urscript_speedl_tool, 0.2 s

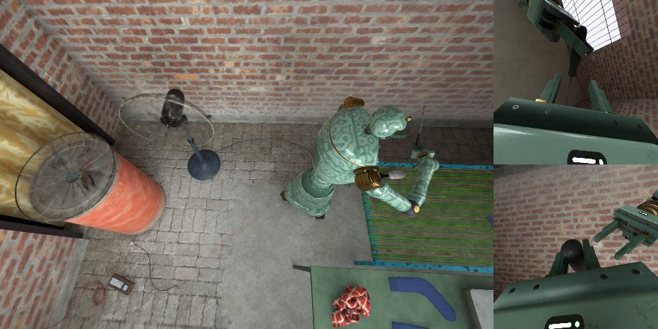R 1055 1283 688, 22 42 88, -97 18 16, 26. L 994 1286 755, 73 -52 -43, 68 59 45, 52. Base. Camera 2359, -4 91 40, 100 4 0

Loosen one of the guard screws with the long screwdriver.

speedl(in_tool([-0.037, 0.019, 0.057, 0.00, 0.00, 0.02]), a=5) # right
rq_move(254) # right
speedl(in_tool([0.000, 0.000, 0.000, 0.00, 0.00, 0.00]), a=5) # left
rq_move(135) # left
set_base([0.000, 0.000, 0.00])
